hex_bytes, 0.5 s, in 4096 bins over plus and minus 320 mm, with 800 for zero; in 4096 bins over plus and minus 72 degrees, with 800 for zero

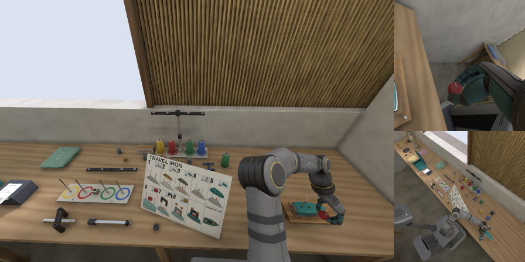R 486 592 268, 0 100 0, 53 0 -85, 26, tips 13 20 104, 17 58 105, 3 58 105. Base. Camera 1574, 0 59 81, 100 0 0

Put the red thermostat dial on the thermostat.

91578884C7FF80181DDED800800800800800800800800800800802800
